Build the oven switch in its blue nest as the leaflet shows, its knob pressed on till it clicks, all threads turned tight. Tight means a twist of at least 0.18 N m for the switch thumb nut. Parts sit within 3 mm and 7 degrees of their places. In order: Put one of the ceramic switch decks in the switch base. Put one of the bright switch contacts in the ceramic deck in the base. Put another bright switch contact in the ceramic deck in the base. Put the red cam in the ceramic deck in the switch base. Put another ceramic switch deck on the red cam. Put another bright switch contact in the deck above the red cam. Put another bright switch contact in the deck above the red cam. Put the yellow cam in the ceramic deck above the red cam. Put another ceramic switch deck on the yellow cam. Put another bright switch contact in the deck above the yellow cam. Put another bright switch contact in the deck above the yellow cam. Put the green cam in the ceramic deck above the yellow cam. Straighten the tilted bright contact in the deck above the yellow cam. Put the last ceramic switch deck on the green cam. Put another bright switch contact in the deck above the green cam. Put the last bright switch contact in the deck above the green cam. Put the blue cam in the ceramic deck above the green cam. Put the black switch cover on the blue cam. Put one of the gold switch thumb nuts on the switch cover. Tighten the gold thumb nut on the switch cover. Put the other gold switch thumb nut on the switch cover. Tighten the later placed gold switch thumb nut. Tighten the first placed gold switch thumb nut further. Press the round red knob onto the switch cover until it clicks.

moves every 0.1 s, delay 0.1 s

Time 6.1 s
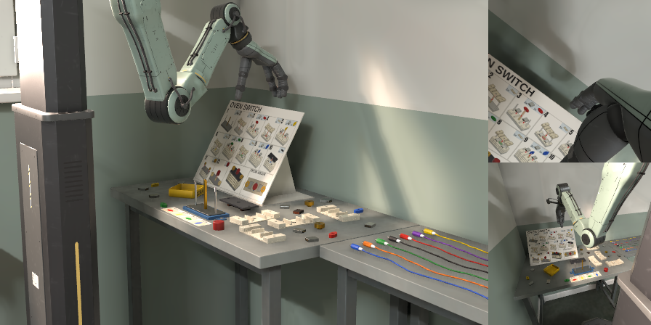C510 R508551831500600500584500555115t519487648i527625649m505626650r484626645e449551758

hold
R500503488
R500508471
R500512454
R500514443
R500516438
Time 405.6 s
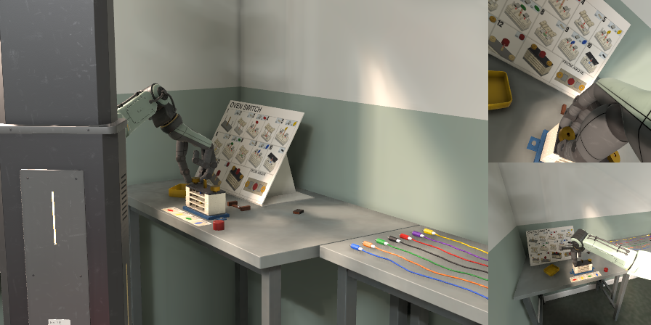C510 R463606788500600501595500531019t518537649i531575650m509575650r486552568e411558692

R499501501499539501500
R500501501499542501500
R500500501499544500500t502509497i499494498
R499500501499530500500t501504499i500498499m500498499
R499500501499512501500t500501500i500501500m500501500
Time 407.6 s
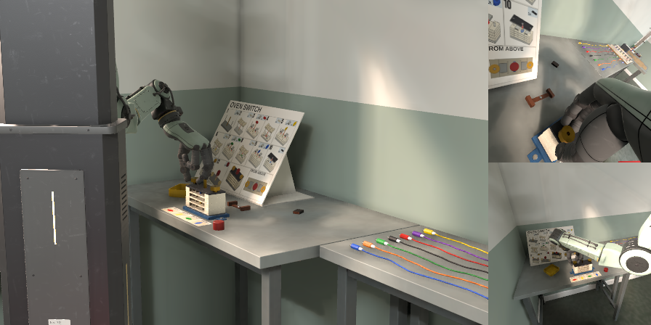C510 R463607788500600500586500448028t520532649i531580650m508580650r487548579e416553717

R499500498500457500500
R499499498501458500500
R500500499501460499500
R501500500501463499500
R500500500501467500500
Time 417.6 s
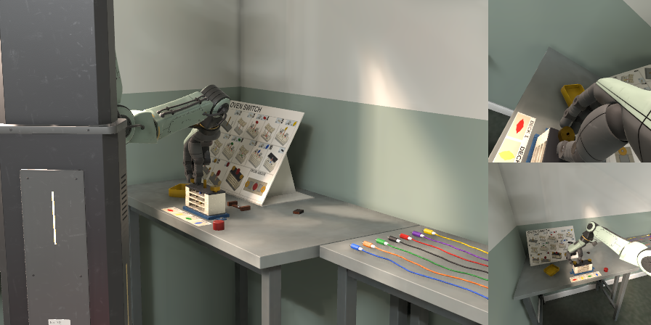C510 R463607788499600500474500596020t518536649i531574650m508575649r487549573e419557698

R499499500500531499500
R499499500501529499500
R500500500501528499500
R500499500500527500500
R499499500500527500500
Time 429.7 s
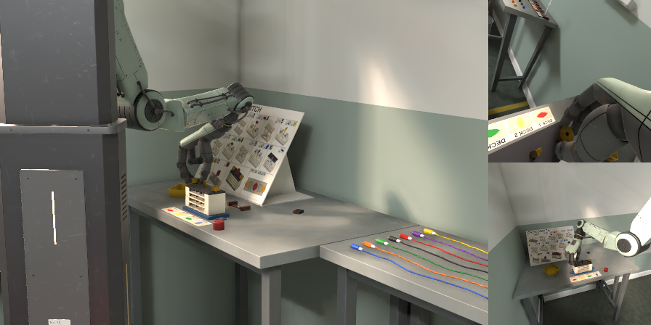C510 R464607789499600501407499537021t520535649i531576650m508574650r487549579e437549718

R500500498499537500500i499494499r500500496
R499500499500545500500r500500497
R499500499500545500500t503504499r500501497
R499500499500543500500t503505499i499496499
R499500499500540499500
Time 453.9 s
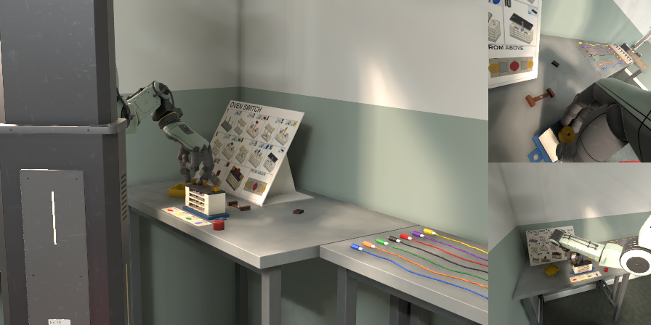C510 R463607788500600500585500448027t519533649i531580650m508579650r487549577e416553717

R499500500500464500500r500500502
R499500498500458500500
R500500498500459500500i499501500
R500500499501461500500
R500500500501464500500
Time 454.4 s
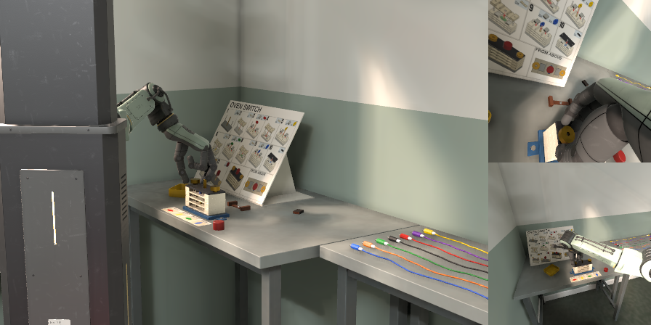C510 R463607788500600499600500504031t519531649i531581650m508581650r487549579e413557700

R500500500501468499500
R500500499501470499500
R500500499501471500500
R501500500501472500500
R501500500500474500500
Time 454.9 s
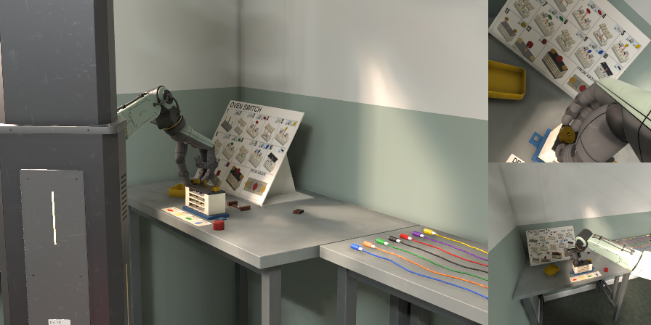C510 R463607788500600500579500561031t519531649i530581650m508581650r487549579e409558687

R501500500500474500500
R500500499501474500500
R500500499501474500500
R500500500500474500500
R501500500500474500500
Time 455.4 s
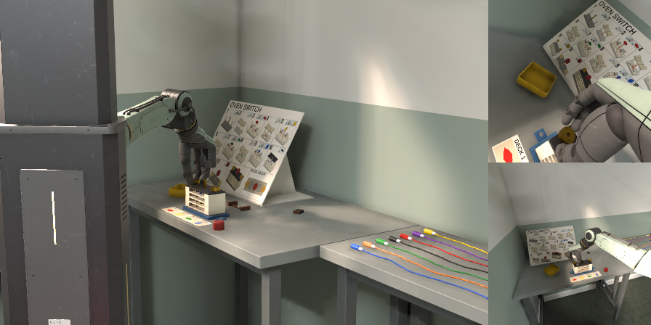C510 R463607788500600500540499592031t519531649i530581650m508581650r487549579e409558686

R501501500500473501500
R501500500499471501500
R500501500499468500500
R500501500500467500500
R501500500500464500500t500503500i500498500m500497500
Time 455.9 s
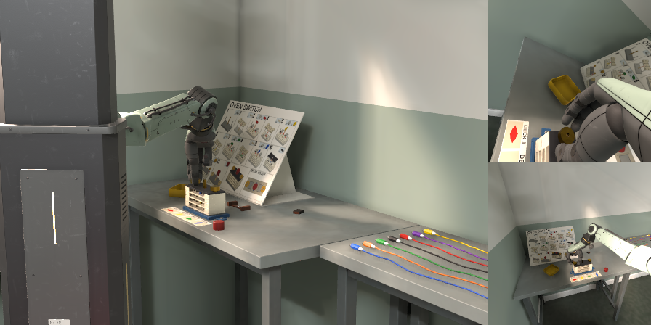C510 R463607788500600500486500599031t519531648i530581650m508581650r487549579e416557695

R501501500499460500500t500504500i500496500m500495500
R501501500499457500500t500504500
R501501500499454500500t500504500i500496500m500495500
R501501501499454501500t499498500i500496500m500495500
R500500501499468501500i500496500m500498500
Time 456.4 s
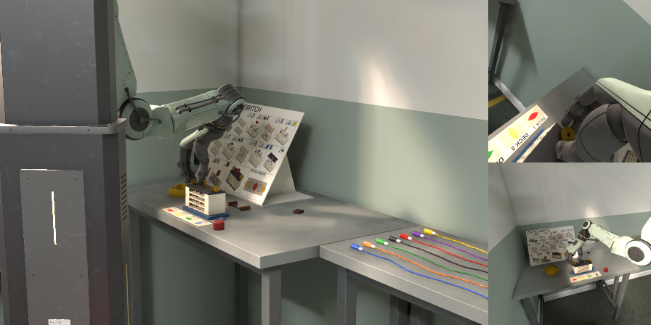C510 R464607788501600501421500562022t521535649i530577650m508576650r487549579e431553711

Rt499503499i500499499
R500501499499513500500t499506499i500499499m500500499r500500497
R500501498499534500500t500504499i500500499
R499500498499544500500t501503500i500499500r500500496
R499500500500545500500i500498500r500500497
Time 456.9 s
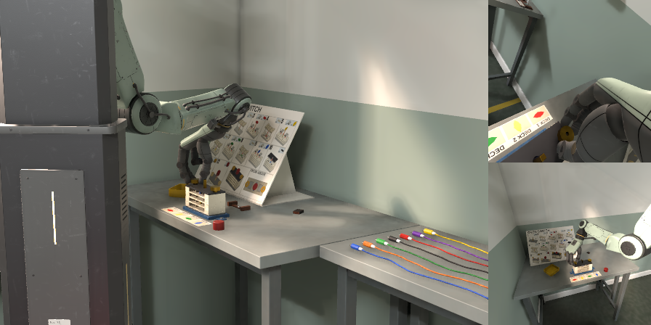C510 R464607788500600500419500558020t518536648i531577649m508574649r487549577e433552712

R499500500501544500500r500501497
R499500499501541500500t503504499m500497499
R498500499500537499500t503505499i499498499r500501498
R498500500500535499500
R498500500501532500500
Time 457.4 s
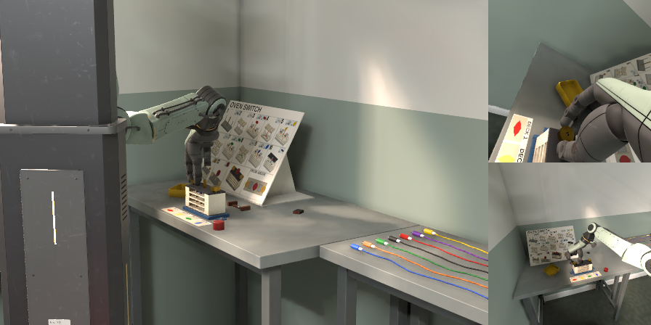C510 R464607788499600500483500599020t519536648i531576650m508574649r487550573e417557696

R498500500501529500500i500498500r500500499
R499500501500527499500
R499500501500527499500
R498500501500527499500
R498500501500527500500
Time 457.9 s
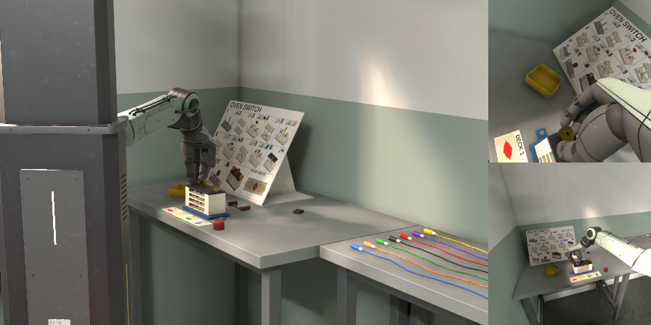C510 R464607788499600500538500593020t519536648i531576650m508574649r487550571e409558687

R499500501501526500500
R499500501501526499500
R498500501500527499500
R499500501500529500500
R499500502500530500500
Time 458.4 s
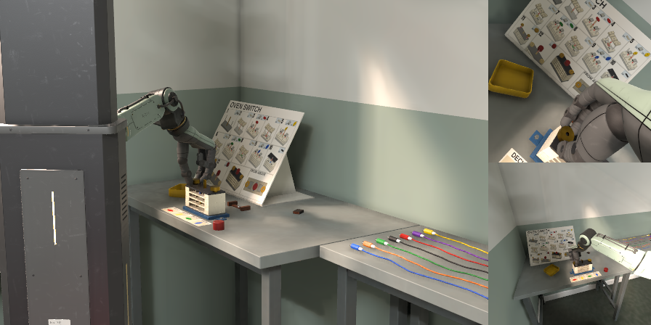C510 R463607788500600501577500563020t518536648i531576650m508575649r487550571e409558686

R499500502499530500500
R499500502499533500500
R499500502500536499500
R499500502500538499500
R500500501499542500500
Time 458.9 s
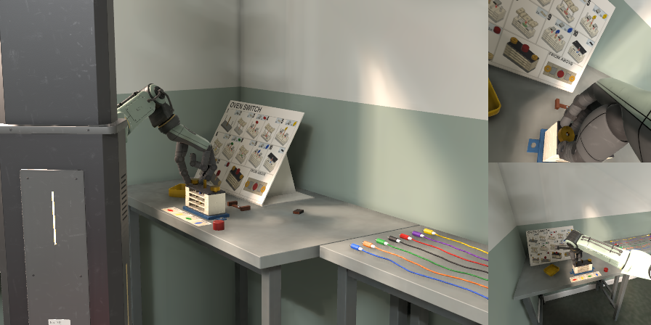C510 R463608788500600501600500508021t518536648i531575650m508575650r487550571e412557698

R500500501499545501500
R499499502499536500500t501502500i500499500m500498500
R499499501499517500500t499500500i500501500m500501500
Rt500499500
Rt500498500i500501500m500501500
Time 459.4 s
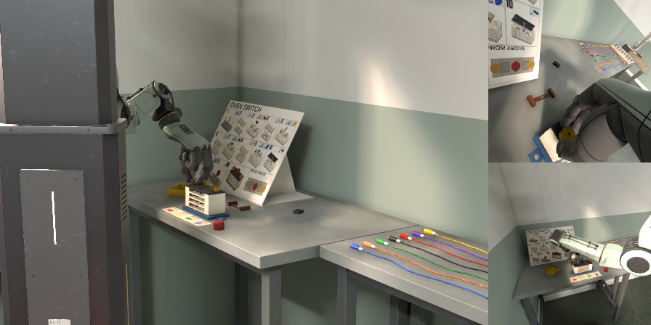C510 R463607789500600500586500448021t520536649i531575650m508576650r487550571e416553716

Ri500501500
Rt500498500i500502500m500501500
Rm500502500
Ri499502500
Ri500501500
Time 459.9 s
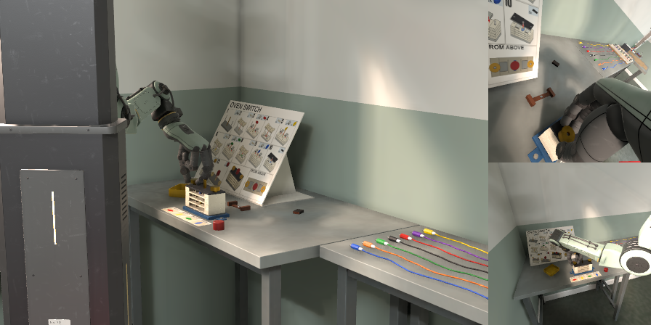C510 R463607788500600500586500448026t519533649i531579650m508578650r487550571e416553717

Rm500501500r500499504
Rr500499506
Rr500499506
Rr500499504
R500500500500491500500t500498500i500502500m500502500
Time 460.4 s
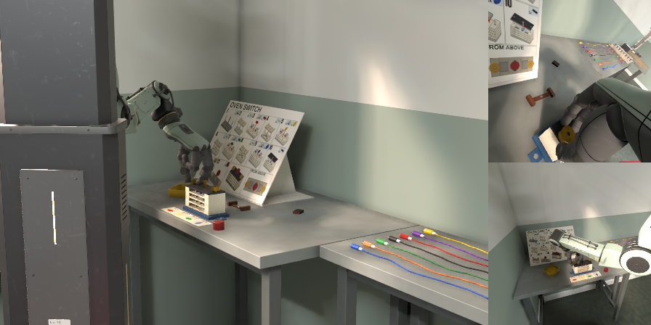C510 R463607788500600500586500448027t519533649i531579650m508580650r487549577e416553717

R500500500500473500500r500500502
R500500499500460500500m500501500
R500500498501457500500
R500500498501459500500
R500500499501463499500
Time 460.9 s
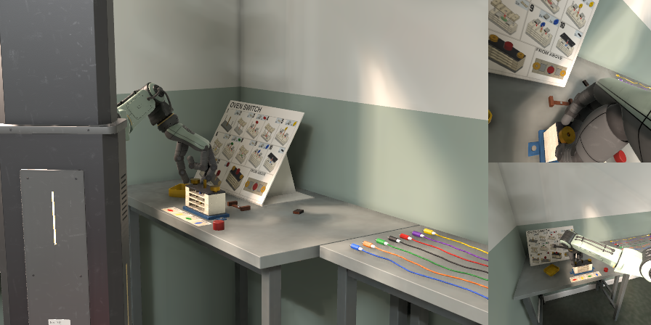C510 R463607788499600500600501505031t519531649i531581650m508581650r487549580e413557702

R500500500501466499500
R500500500501468500500
R500500500501470500500
R500500499501472500500
R500500499501474500500
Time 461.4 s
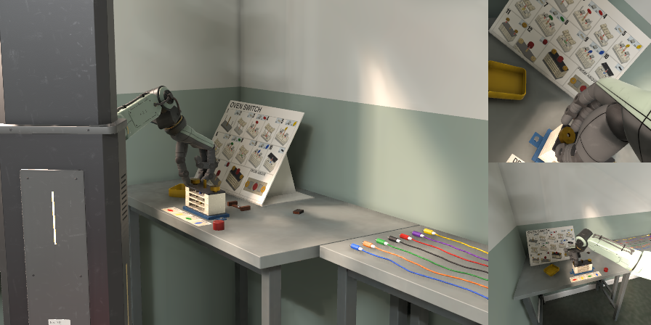C510 R463607788500600500579500562031t519531649i531581650m508581650r487549580e410558688

R501500500500474500500
R501500500500474500500
R501500500501474500500
R500500500501474500500
R500500500500479500500t500503500i500497500m500497500
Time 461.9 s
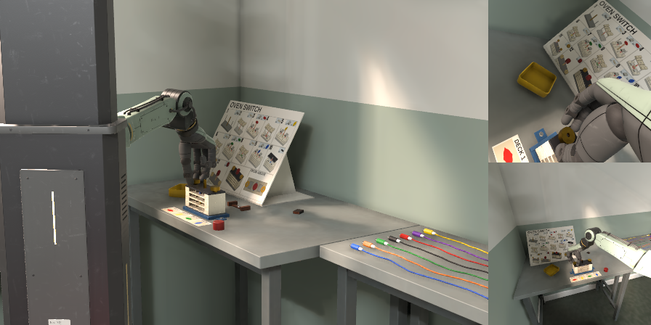C510 R463607788500600500539500592031t519531649i531581650m508581650r487549580e409558686

R501500500500489500500t500505500i500495500m500495500
Rm500495500
Rt500501500i500495500m500495500
Rt500499500i500495500m500495500
Ri500495500m500500499
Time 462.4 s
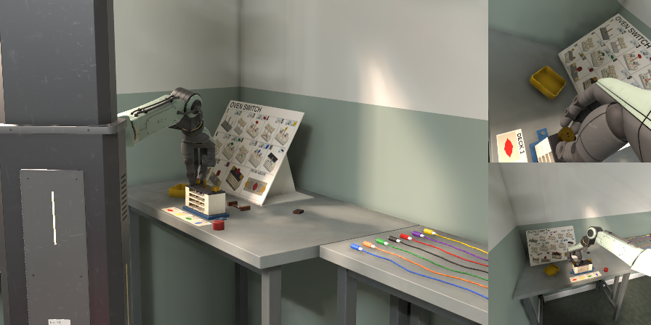C510 R463607788500600501526499597022t519534649i531575650m508575650r487549580e410558688

Ri500495500
Rt501513497i499496498m500493497r500500499
Rt502524493i498491496m499488496r500500496
hold
R500500500500505500500t502524492i498489496m499488495r500500496
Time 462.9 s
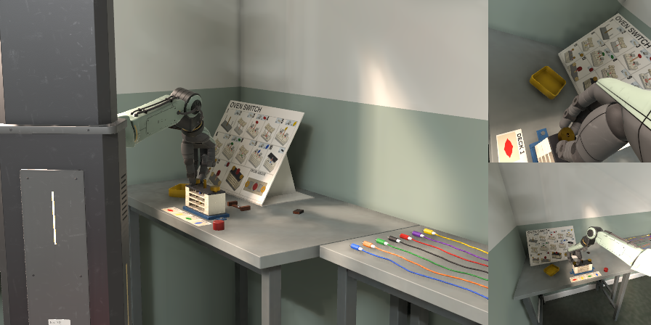C510 R463607788500600500526500597017t520536648i531572649m508574649r487549577e410558688

R500500500500516500500r500500497
R499500500500524500500r500500497
R499500500500526500500r500500497
R500500500500526500500t505522493r500501497
R500499500500520500500t506524492i497489496m500487495r500501497
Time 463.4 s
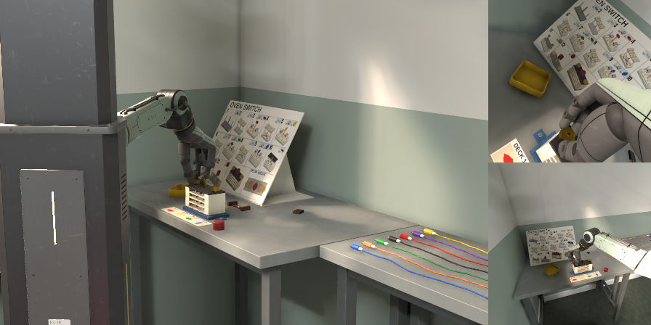C510 R463608788500600500558500582016t516537648i531571649m507574649r487549572e408558686

Rt507522493r500501497
R500499500500502500500r500501497
Rm500488495
Rt506525491i498488496m500487494r499502499
R500500500500507500500t506529489i498486495m500485493
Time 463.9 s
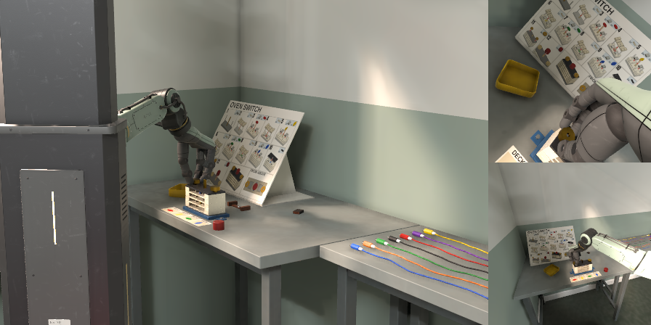C510 R463607788500600500568500573016t518537648i531572649m507573649r487551568e409558686

R500500500500519500500t506532487i497484494m500483492
R499500500500525500500t506529490i497486495m499485494r500500499
R499499501500518500500t505524492i497488496m499487495
R500499501500508500500t506527490i497487495m499485493
R500500500t507530488i497485494m500484492
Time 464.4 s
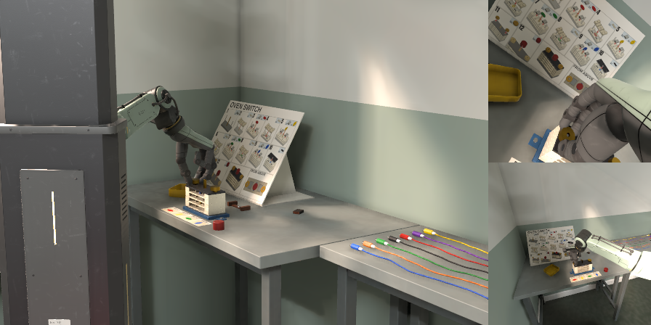C510 R463607788500600501586499551016t518537648i531571649m507573650r486552567e410558688

Rt508532487i497484494m500483492
hold
R500500501499511500500r500500501
R499500501499524500500
R499500501500525500500
R499499501500514500500
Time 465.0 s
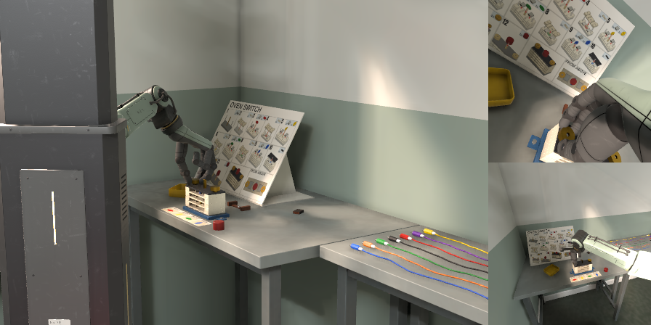C510 R463608788500600500594500535015t518538648i532571649m508573649r486552567e411558692

hold
hold
R500500501500517501500
R500500501500530501500
R499500501500522500500
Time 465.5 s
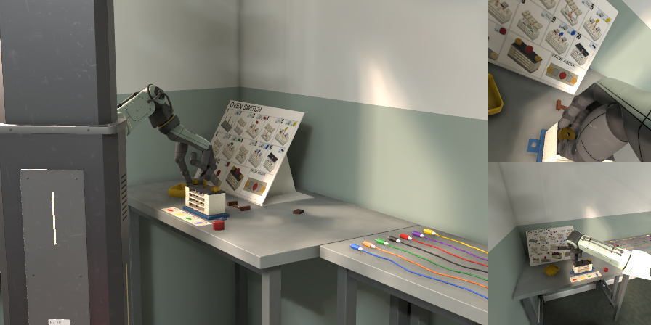C510 R463608788500600501599500513015t518538648i532571649m508573650r486552568e412557697

hold
Rt510531488m499481491
hold
R500500500500502501500
R500500501500511501500
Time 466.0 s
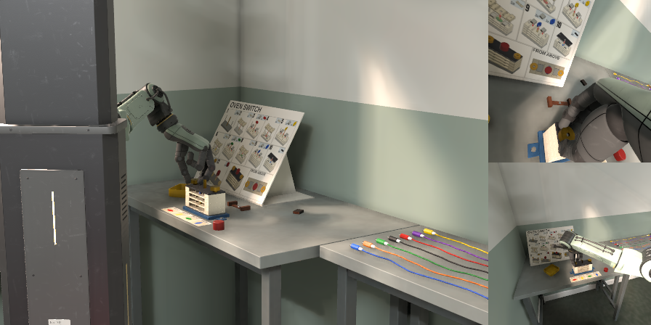C510 R463608788501600501600499494015t517538648i532571649m509574650r486552568e413557702

R499500501500518500500t511532488i495484494
R499500501499513500500
hold
hold
R499500500500517500500
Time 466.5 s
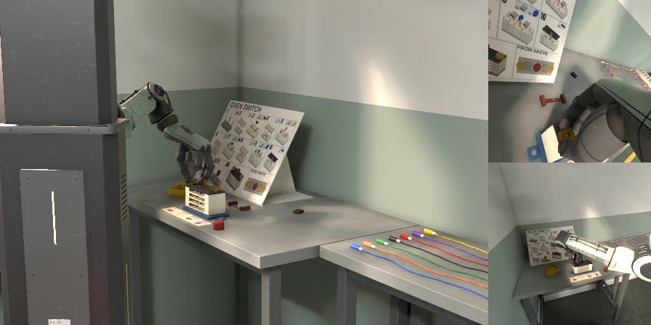C510 R463608788501600500597499476016t518538648i531571650m509574650r486552568e414556708

R499500501500531500500
R500500501500523501500
R500500501500508501500t512532487i496483493
hold
hold
